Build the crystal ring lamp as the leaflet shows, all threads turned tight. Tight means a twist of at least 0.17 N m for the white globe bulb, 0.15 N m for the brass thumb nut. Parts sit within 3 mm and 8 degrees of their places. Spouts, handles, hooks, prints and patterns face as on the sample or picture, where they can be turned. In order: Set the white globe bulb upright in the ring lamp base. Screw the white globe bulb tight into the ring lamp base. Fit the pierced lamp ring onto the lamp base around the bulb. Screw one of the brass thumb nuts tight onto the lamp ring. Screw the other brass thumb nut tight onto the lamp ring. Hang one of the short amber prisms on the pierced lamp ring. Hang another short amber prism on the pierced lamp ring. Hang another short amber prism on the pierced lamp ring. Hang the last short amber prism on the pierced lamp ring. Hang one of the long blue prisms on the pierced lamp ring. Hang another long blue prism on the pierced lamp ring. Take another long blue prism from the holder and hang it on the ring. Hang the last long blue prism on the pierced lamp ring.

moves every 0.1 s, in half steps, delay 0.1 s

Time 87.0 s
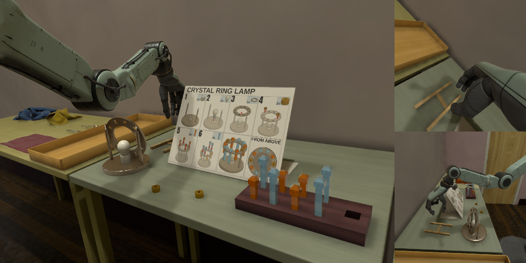C517 R469565530496600493537508593044t520525649i530587650m509588650r487549579e435523425

hold
hold
hold
hold
Rt500497500i500505501m499496498
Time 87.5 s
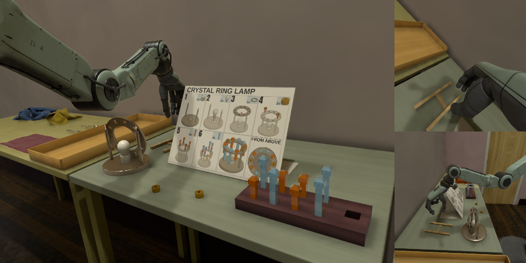C517 R469565530497600494537507593044t520525649i530587650m509588650r487549579e435523425

Rt500486502i497517503m498481486
Rt499473501i493527501m498468466
Rt500471499i492527498m500473454
Rt500476497i493521496m501485461
Rm501496479
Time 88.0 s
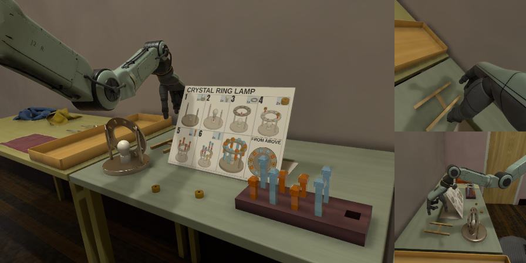C517 R469565530497600494537507593066t519500650i524614652m506556616r487549579e435523425

Ri497505498m501497491
Rm500500493
Rt500501500i499498500
R493500496501494501500t500504501i500495501m500501497
R485500493503486503500t500508501i500493501
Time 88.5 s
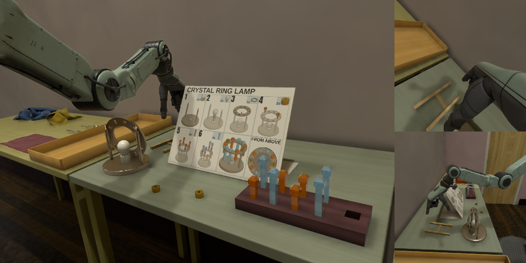C517 R469565530497600494537507593082t519487647i520624649m508552591r487549579e435523425

R475502488503478506500t500510501i500494500
R466504485501470507500t500511500i500495498
R462506484503466509500t500510500i500499498
R462506484503464509500t500510500
R462506481501464510500t500511500i500498499
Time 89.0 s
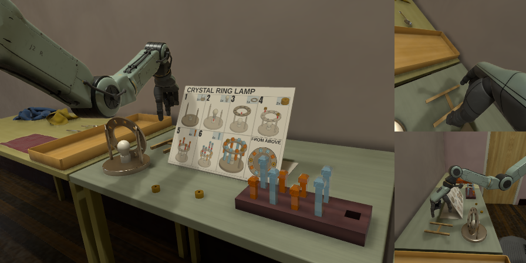C517 R461566527493600495514506599059t520502649i520608651m508553590r487549579e435528421

R461502482501464510500t500511500i500493500
R461504482501464510500t500511500i500490500
R461506485498464510500t500510500i500489500
R461506485498466510500t500509500i500489500
R461504485498466510500t500501500i500490500
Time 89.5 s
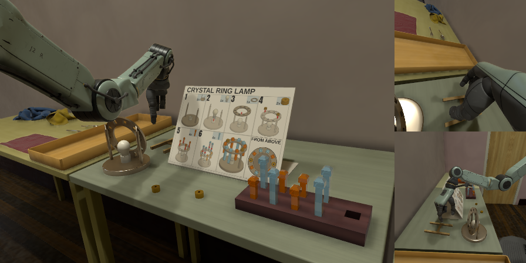C517 R451567522488599493482504598041t520516649i520601650m508553590r487549579e437529420

R461504482498464510500t500502500i500495500
R461502482498464510500t500498500i500499500
R459504484496464510500t500507499i500493499m500500499r500500499
R459504486496464510500t500500499i500498500m501500500r500499500
R461504485494466508500t500502500i500498500m500500501
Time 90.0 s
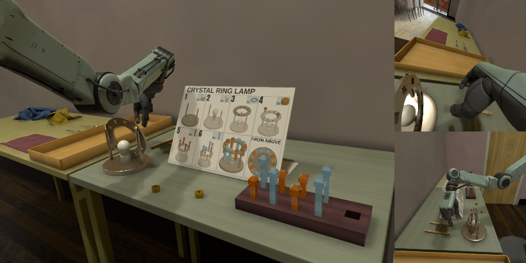C517 R439568517483598487449503586031t519521649i520591650m508552590r487549579e437524423

R461504485496466507500i500502500m500500501r500500501
R459504484496464507500
R459504484494464508500
R459506484493466507500i499500500
R459508481494468506500
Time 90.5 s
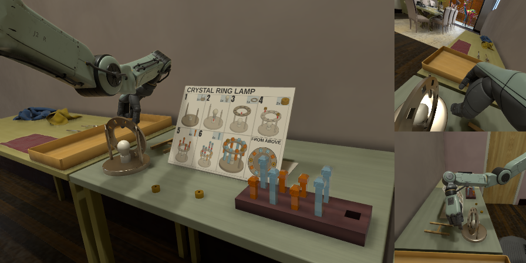C517 R428569513483596476423502563028t519524649i520589650m508552590r487548580e436514431

R462510472496476504500
R468512467497484503500
R475516465499490501500
R482516467
R491510479
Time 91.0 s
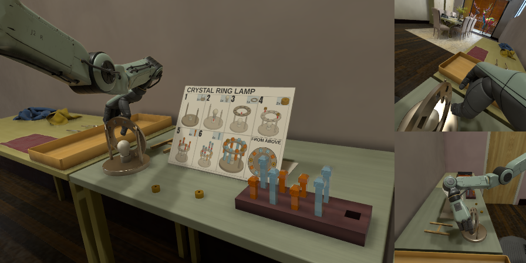C517 R418572505485594468410500543028t519524649i519589650m508552590r487549580e431515432

hold
R500500500
hold
hold
hold
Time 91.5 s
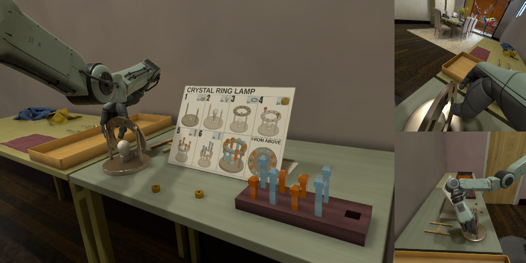C517 R416574502485594468409500543028t519524649i519589650m508552590r487549580e430520429

R497500494
R493500487499500501500t500502500i500498500
R493502487t500505500i500495500
R495502489t500508500i501492500
Rt500510500i501490500
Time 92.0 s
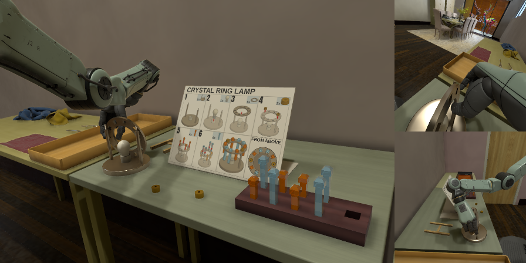C517 R415574499485593467410500543023t520527649i519586650m508552590r487549580e430523427

Rt500503499i500496499m500500499
Rt501512497i502488497m500500497r500500497
Rt502522493i504478493m500499496r500500496
Rt503529490i505473490m500500496
Rm500500496r500500496
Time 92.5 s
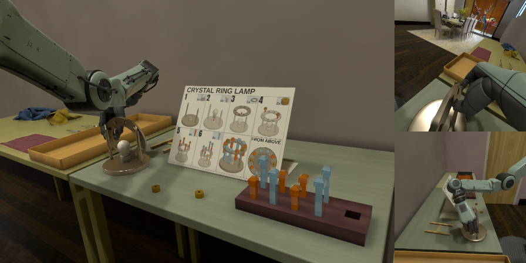C517 R415574499485593467409500543013t520533648i521578649m508552587r487549577e430524426

Rt503529490i504473490m500500496
Rm500500496r500500497
Rm500500496r500501497
Rm500500496r500501497
hold
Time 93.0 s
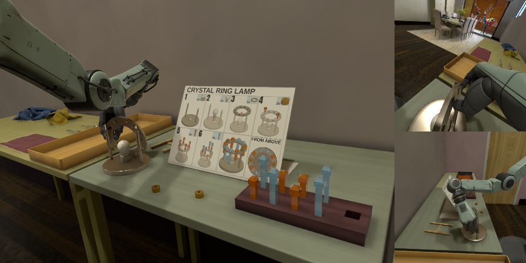C517 R415574499485593467410500543012t520534648i522578649m508552580r487549572e430524426

R501494501501500499500m500501497r500501497
R503486506506500497500
R504476507510500496500
R504470507513500493500t505529490m500501499r500501498
R503466506517502492500
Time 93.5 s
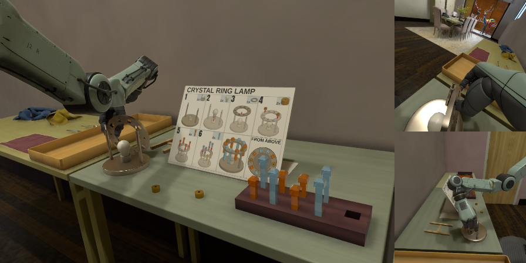C517 R415571500487595473410500543012t517534648i523578649m508553577r487551568e429525425

R501464504519502491500
R500466497521500488500t508529490
R497466494526500486500
R496468493529500487500
R497468491530500485500
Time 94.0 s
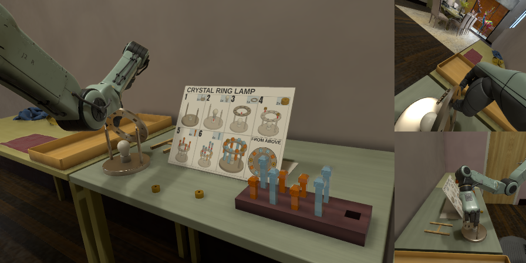C517 R416563502496600492410500544013t520534648i522578649m508554576r487551567e427534419

R496472490531500484500
R495478491533500485500
R495484491533500485500
R496490490531502484500
R496496490531502484500
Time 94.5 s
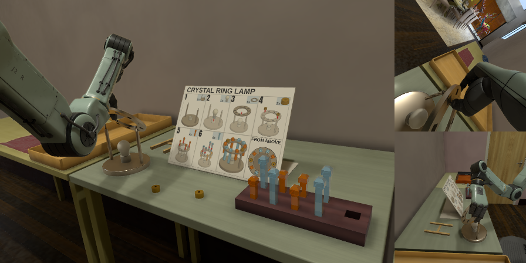C517 R415556501511596527410498544013t523533648i522578649m508554576r487551567e422545407

R495500489531500484500
R493502487530500485500t500530490
R493502484530500485500
R492502483530500485500
R491502481530502485500
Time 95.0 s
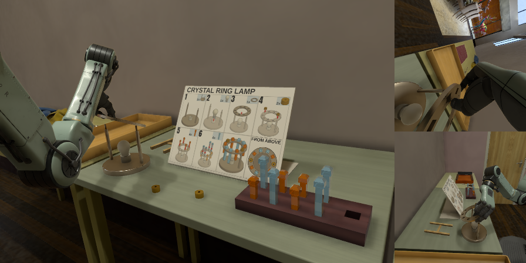C517 R414555499523583551410497544013t525534648i522578649m508554576r487551567e416556391

R491502481527502485500
R491502481526500486500t499529489
R493502481524500488500
R495504483520500489500
R495502489516500493500
